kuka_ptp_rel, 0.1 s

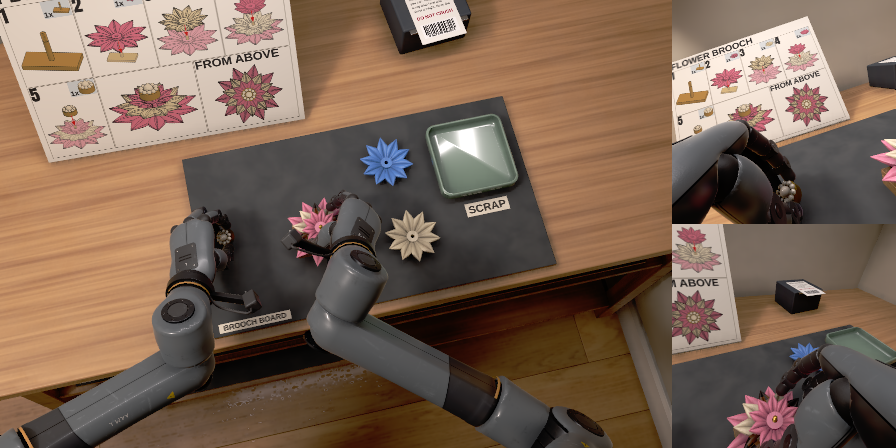R joints 18 26 -48 112 -6 -83 106, 550 -58 71, 25 38 -89, 77 -64 -6, 31, tips 17 14 124, 26 79 125, 6 44 75, -13 40 66. L joints 23 51 -63 111 -17 -53 110, 558 98 44, 35 -30 -89, -93 -23 -29, 19, tips 16 -28 124, 25 -64 125, 6 -63 124, -13 -41 61. Torso joints 687. Camera 128 -9 1280, 33 -5 -94, -12 -99 1

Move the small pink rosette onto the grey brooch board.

R: PTP_REL {A1 0.14, A2 -1.92, A3 -0.25, A4 -1.33, A5 -2.07, A6 -2.44, A7 2.61}
L: PTP_REL {A1 0.04, A2 -0.03, A3 0.00, A4 -0.08, A5 0.05, A6 0.05, A7 -0.01}
L: GRIP(3.6)
